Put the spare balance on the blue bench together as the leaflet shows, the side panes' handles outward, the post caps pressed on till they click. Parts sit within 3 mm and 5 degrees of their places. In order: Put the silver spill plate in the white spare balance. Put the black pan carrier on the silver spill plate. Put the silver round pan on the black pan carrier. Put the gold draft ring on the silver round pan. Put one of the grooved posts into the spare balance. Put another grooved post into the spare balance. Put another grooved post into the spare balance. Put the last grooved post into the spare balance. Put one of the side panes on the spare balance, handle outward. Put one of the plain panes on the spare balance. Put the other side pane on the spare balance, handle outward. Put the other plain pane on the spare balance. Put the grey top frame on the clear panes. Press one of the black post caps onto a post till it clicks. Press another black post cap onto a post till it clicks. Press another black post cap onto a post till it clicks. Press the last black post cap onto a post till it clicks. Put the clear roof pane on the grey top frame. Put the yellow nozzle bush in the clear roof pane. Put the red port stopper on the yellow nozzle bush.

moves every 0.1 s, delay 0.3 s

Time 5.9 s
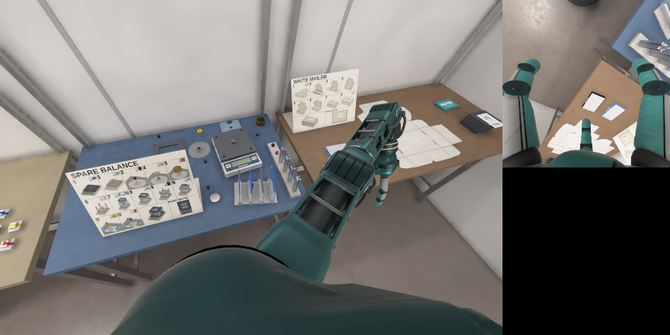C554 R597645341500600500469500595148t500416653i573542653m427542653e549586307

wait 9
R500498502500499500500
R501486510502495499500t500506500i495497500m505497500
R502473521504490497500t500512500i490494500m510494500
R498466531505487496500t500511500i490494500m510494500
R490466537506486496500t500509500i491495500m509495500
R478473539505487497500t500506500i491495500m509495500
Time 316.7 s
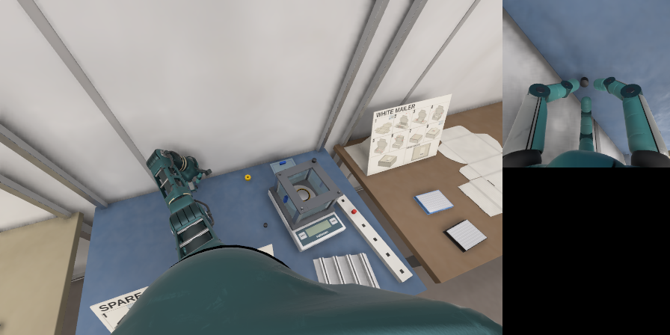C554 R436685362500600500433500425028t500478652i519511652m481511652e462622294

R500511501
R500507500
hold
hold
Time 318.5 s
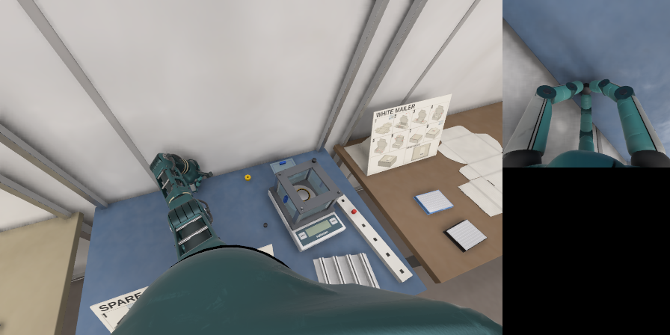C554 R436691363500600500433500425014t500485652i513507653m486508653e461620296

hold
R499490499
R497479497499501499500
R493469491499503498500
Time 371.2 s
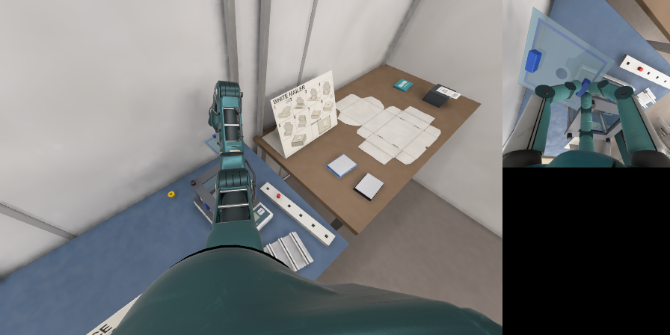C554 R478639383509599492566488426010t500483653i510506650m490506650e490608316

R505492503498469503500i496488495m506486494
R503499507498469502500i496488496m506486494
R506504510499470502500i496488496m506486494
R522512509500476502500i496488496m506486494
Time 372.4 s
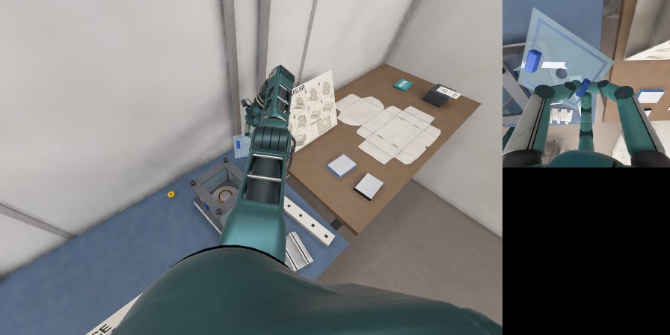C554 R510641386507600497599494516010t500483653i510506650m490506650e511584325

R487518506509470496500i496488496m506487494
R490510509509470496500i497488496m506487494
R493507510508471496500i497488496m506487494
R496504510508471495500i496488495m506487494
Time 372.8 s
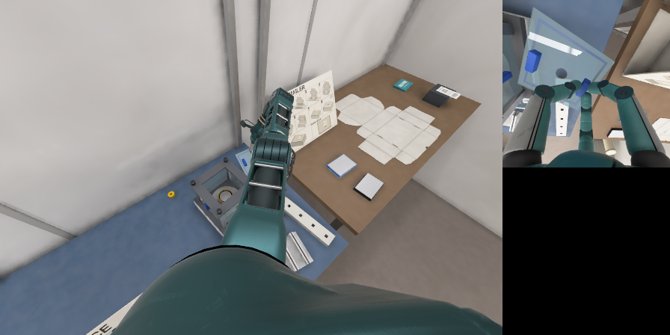C554 R512657384508599508587489548010t500483653i510506650m490506650e511591323

R497502508507470493500i496488495m506487494
R496502507505470493500i496488495m506487494
R496501507504470493500i497488496m506487494
R496501503501470493500i497488496m506487494
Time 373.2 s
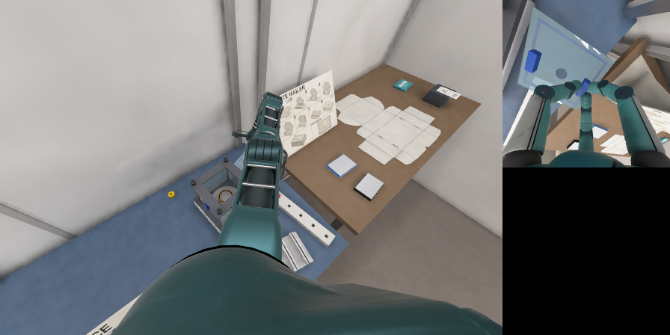C554 R509660388507597524558476578010t500483653i510506650m490506650e507592323

R497501497498470493500i496488496m506487494
R497500495496470494500i496488496m506487494
R496501493495470494500i496488496m506487494
R495500493495470493500i496488495m506487494
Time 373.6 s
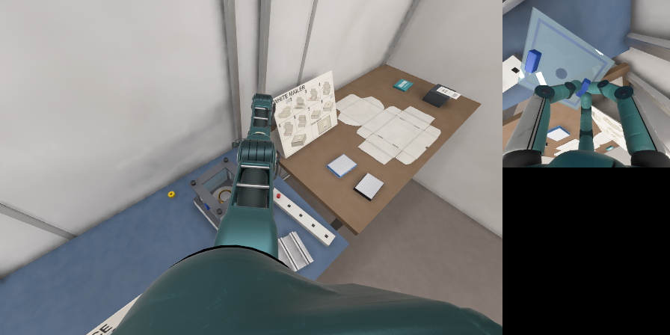C554 R507661391504595532516468593010t500483653i510506650m490506650e503592324

R495501492494470493500i496488495m506487494
R494499492493470493500i496488495m506487494
R494496492491471493500i496488495m506487494
R493495491490471493500i496488496m506487494
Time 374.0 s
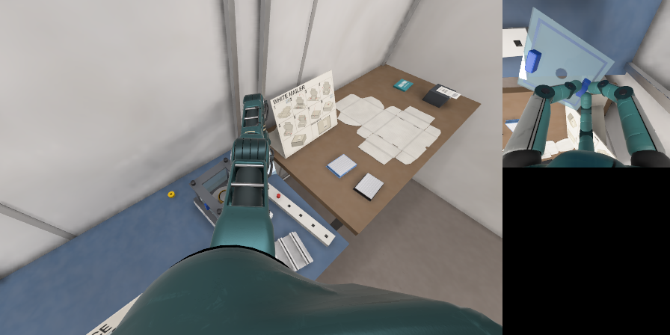C554 R506662388500596527471474592010t500483653i510506651m490506650e499592324

R493494491490471494500i496488496m506487494
R491493492491471494500i496488496m506487494
R489490494492471494500i496488495m506487494
R486488496494470494500i496488495m506487494
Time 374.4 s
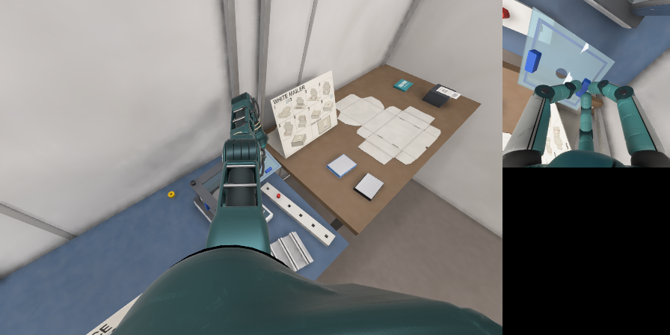C554 R503660385500599514432490572010t500483653i510506650m490506650e494592324

R484485498496470495500i496488495m506487494
R481481501497469497500i496488495m506487494
R478477503498469498500i496488495m506487494
R475474503499469499500i496488495m506487494
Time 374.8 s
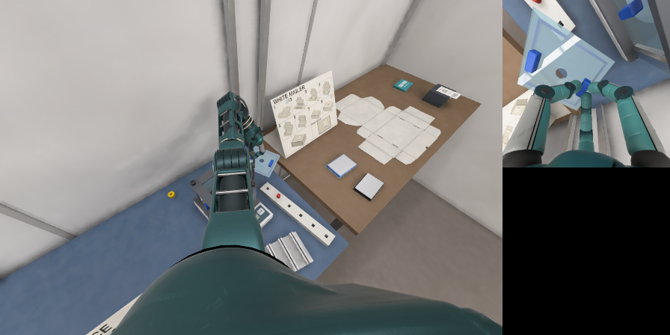C554 R500657382504600504410502543010t500483653i510506650m490506650e487599321

R473471502499469500500i496488496m506487494
R471467499499469500500i496488496m506487494
R471465496499470500500i496488496m506487494
R475469494500474500500i496488495m506487494
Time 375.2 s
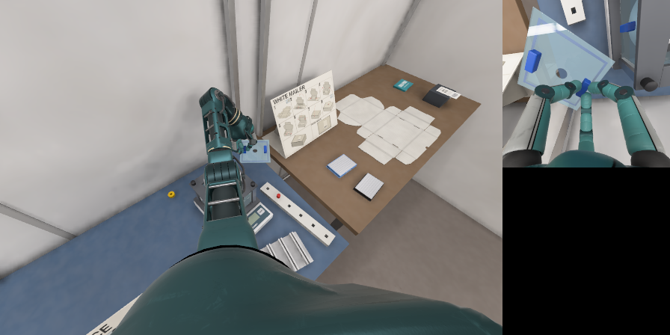C554 R490647383507600503401507492010t500483653i510506650m490506650e481605316

R481475494500480500500i496488495m506487494
R490486496499489500500i496488495m506487494
R497495499i496488495m506487494
Ri496488495m506487494
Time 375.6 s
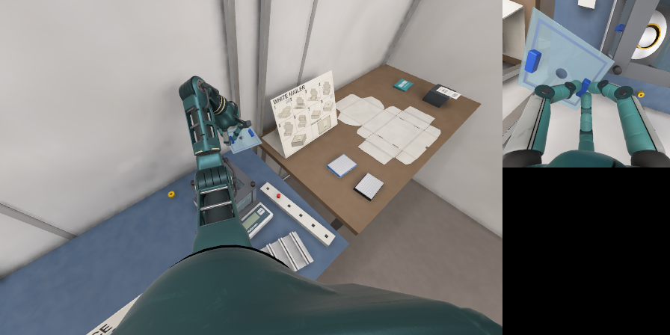C554 R478633382505600505413507451010t500483653i510506651m490506650e476607314

R500500500500500500500i496488496m506487494
Ri496488496m506487494
Ri496488496m506487494 B499500500
Ri496488495m506487494 B492500504
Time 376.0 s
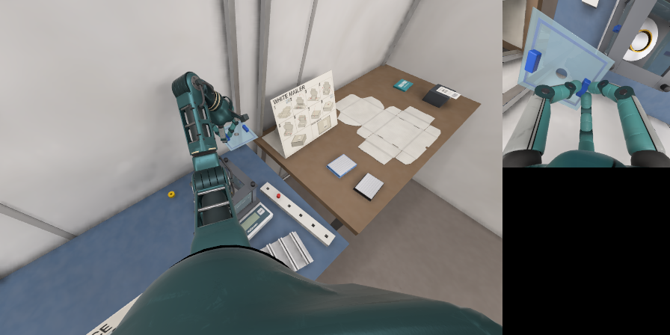C554 R475630381504600505418506443010t500483653i510506650m490506650e475607314

Ri496488495m506487494 B479500512
R501498498501500500500i496488495m506487494 B464499519
Ri497488495m506487494 B452499525
R501495493i497488495m506487494 B444499528
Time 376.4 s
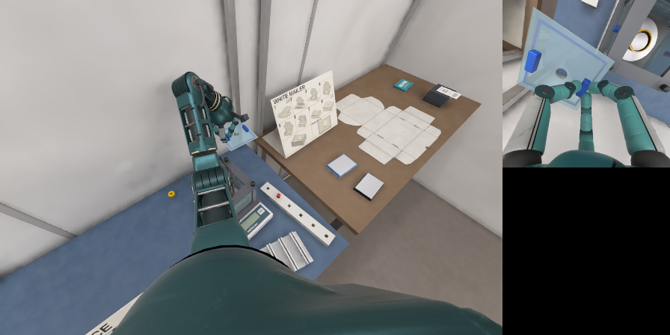C554 R475630380504600504418506443010t500483653i510506651m490506650e475607313

Ri496488496m506487494 B441499530
R500500499i496488496m506487494 B442499531
Ri496488496m506487494 B448499529
Ri496488496m506487494 B458499524
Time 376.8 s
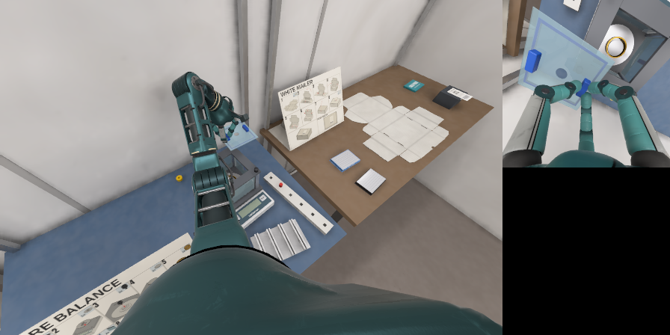C554 R476630380505600505418506443010t500483653i510506650m490506650e475607309

Ri496488495m506487494 B472499516
R500501503i496488495m506487494 B486500507
Ri496488495m506487494
Ri497488496m506487494
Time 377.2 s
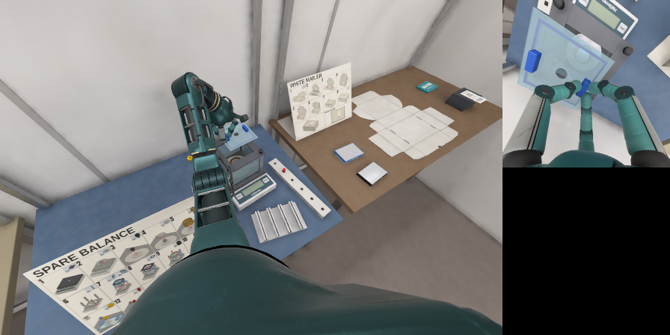C554 R475629381504600506418507443010t500483653i510506650m490506650e475608314

Ri497488496m506487494
Ri496488496m506487494
Ri496488496m506487494
Ri496488495m506487494
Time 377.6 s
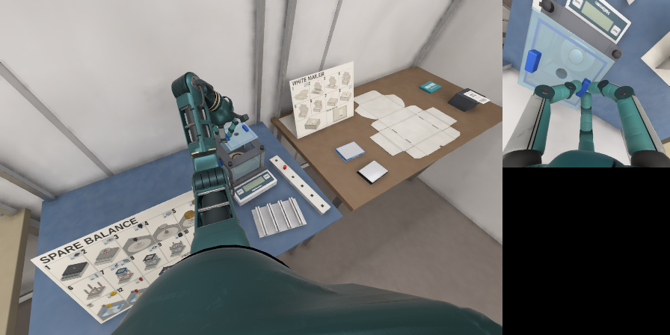C554 R475630380504600505418507443010t500483653i510506650m490506650e475607313

Ri496488495m506487494
Ri496488495m506487494
Ri497488496m506487494
Ri497488496m506487494
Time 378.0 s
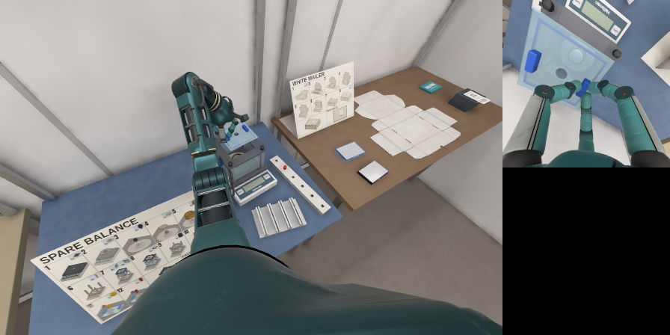C554 R475629381504600505418507443010t500483653i510506650m490506650e475607314

R500503500i497488496m506487494
R500512502i496488496m506487494
R500520504i496488496m506487494
R500522503i496488495m506487494
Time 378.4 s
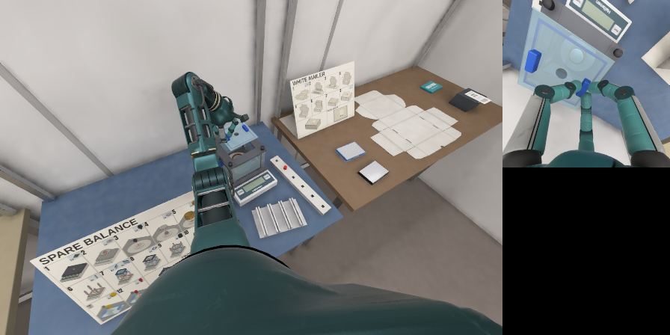C554 R475630380504600505418507443010t500483653i510506650m490506650e475607313

R500516502i496488495m506487494
R500508500i496488495m506487494
Ri497488495m506487494
Ri497488496m506487494
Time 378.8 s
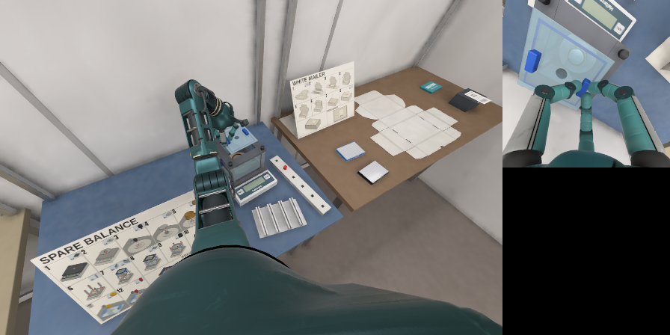C554 R475637382504600505418506443010t500483653i510506651m490506650e476610312

R500499500i496488496m506487494
Ri496488496m506487494
Ri496488496m506487494
Ri496488495m506487494
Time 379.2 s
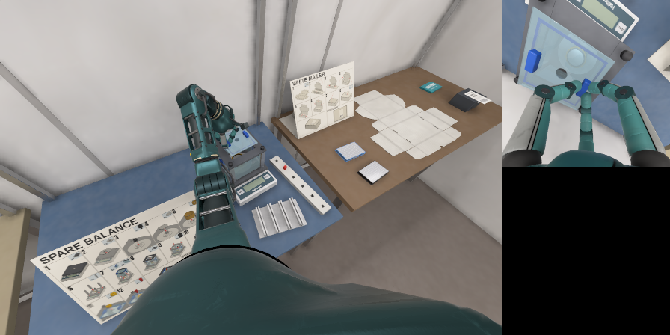C554 R475639382504600505418507443010t500483653i510506650m490506650e476610312

Ri496488495m506487494
R500502499501500500500i496488495m506487494
R500510499503500500500i497488496m506487494
R500514499503499500500i497488496m506487494
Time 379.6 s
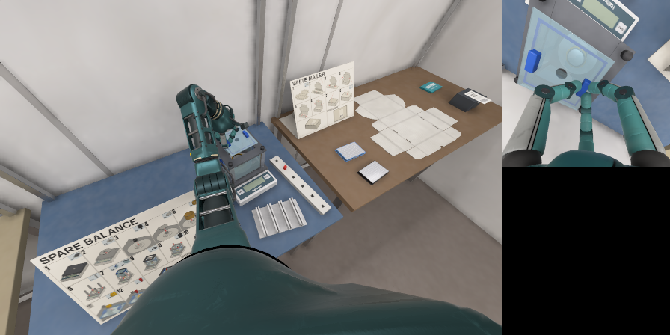C554 R475639382504600505418507443010t500483653i510506650m490506650e476610311

R500511500502499500500i496488496m506487494
R500505500i496488496m506487494
R500503500i496488495m506487494
R500502499i496488495m506487494
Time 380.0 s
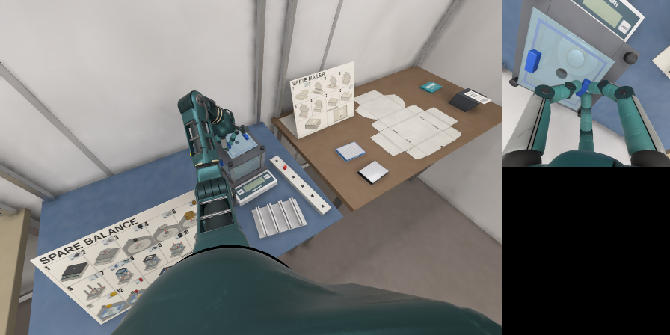C554 R475643382504600508419508442010t500483653i510506650m490506650e476614309

R500502498i496488495m506487494
R500500497i497488495m506487494
R499500497i497488496m506487494
R499500498i496488496m506487494
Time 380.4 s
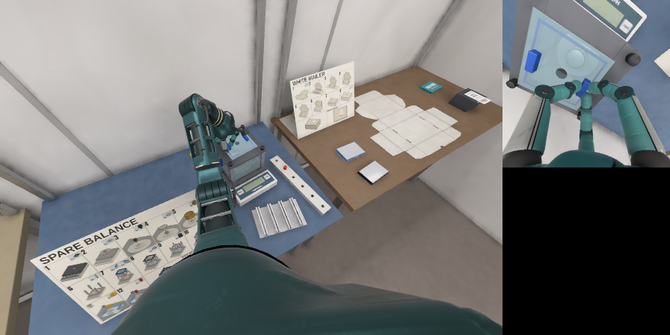C554 R475644382504600509419508442010t500483653i510506650m490506650e476615309

R500501499498500500500i496488496m506487494
R500501500497500500500i496488496m506487494
R501501501497500500500i496488495m506487494
R501501502498500500500i496488495m506487494
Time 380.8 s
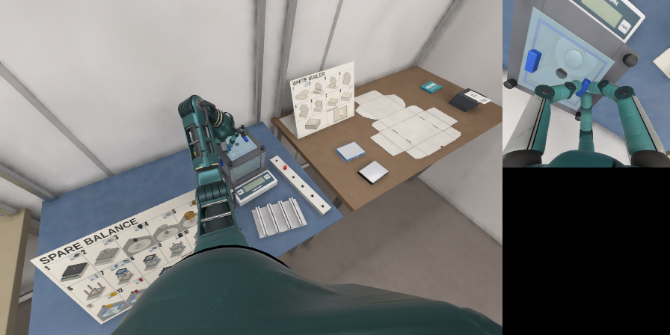C554 R475644381504600509419508442010t500483653i510506650m490506650e476615308

Ri496488495m506487494
R500500501499500501500i497488496m506487494
Ri497488496m506487494
R500500501i496488496m506487494
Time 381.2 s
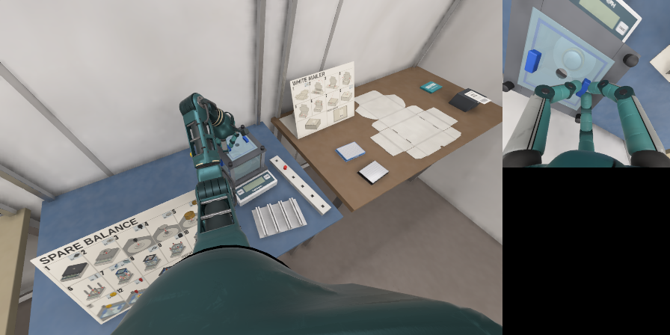C554 R475645381504600504419506442010t500483653i510506650m490506650e476614309

Ri496488496m506487494
Ri496488495m506487494
Ri496488495m506487494
Ri496488495m506487494
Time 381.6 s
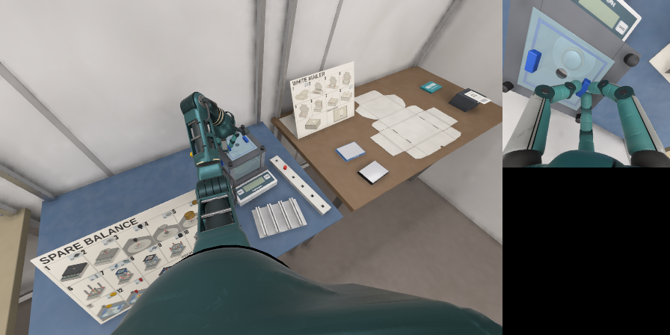C554 R475645381503600503419504442010t500483653i510506650m490506650e477613310

Rt500513494i497494498m505494497
Rt500502499i500499500m501499500
Rt500499500i501500500m499500500
Rt500499500i501501500m499501500
Rt500499500i502501500m498501500
Rt500499499i503502500m497501500
Rt500494499i509505501m491505501
Rt500492499i512507501m489506501
Rt500495500i508505501
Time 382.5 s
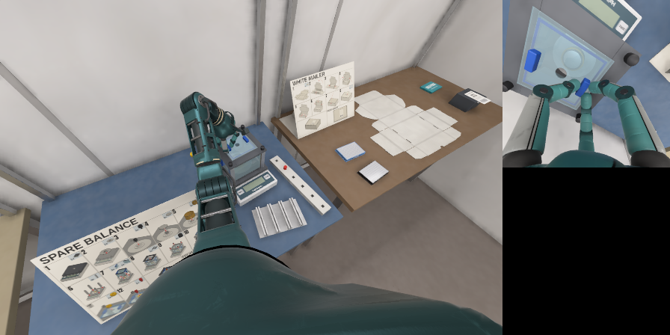C554 R475645381503600504419505442015t500480653i512507651m489506651e477613310

Rm495503501
R500497500
R500488500
R500484500
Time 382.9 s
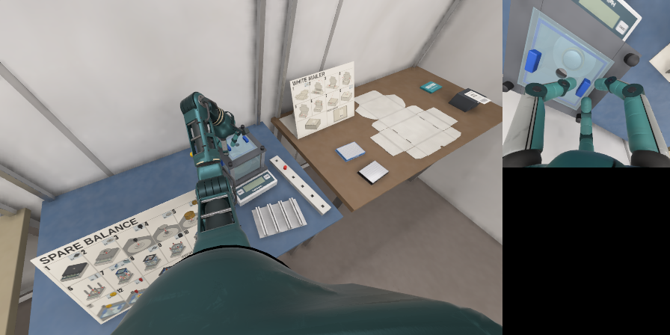C554 R475645381503600504419505442032t500473652i521512652m481511651e476613310

R500490499
hold
R500499500
hold
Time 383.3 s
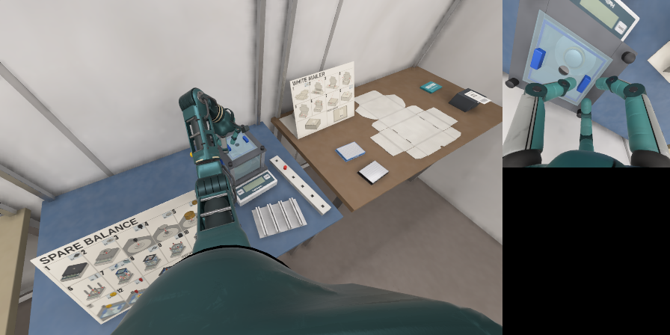C554 R475642381503600504419505442036t500473653i522513652m477513652e476611311

hold
hold
R500488500t500498500i502501501m498501500
R500478500
R500482500
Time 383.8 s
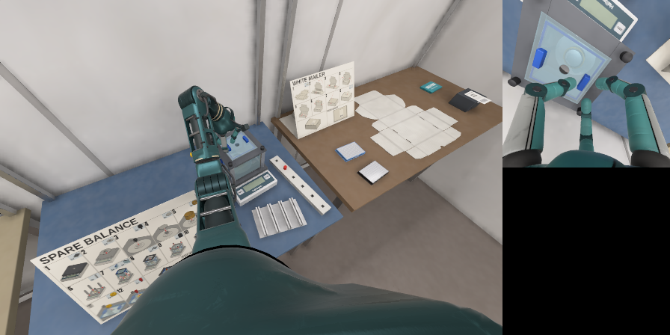C554 R475640381503600504419505442036t500473653i522513652m477513652e476611311

hold
hold
hold
B504500498
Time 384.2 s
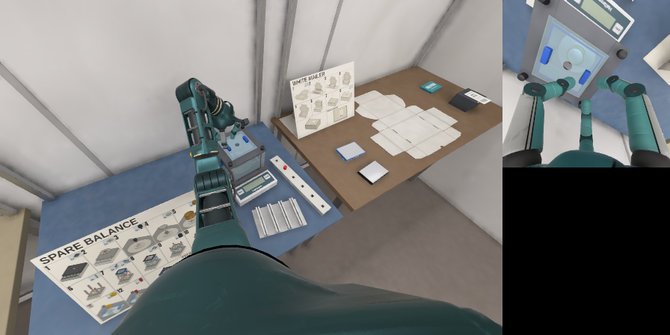C554 R475634381503600504419505442040t500471653i524514653m476514652e476608313

B514500492
B529500483
B543499474
B553498468
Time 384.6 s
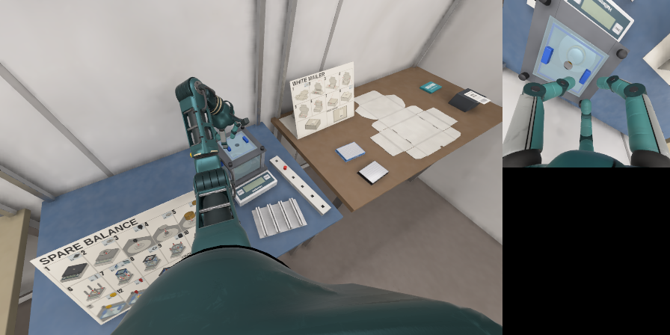C554 R475634382503600504419505442040t500471653i524514653m476514652e476608313

R500504506 B558498466
B559498468
B555498470
B546499474
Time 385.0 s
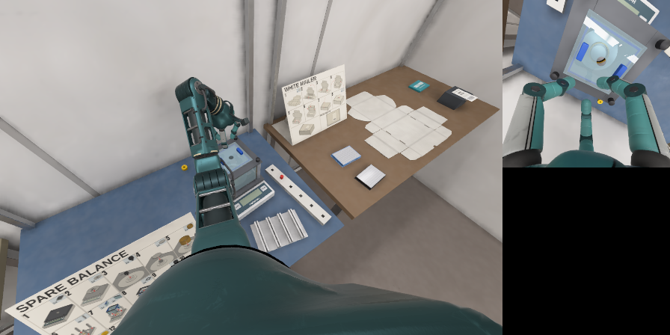C554 R475634381503600504419505442040t500471653i524514653m476514652e476608310

B534499482
R499498497 B519500490
hold
hold
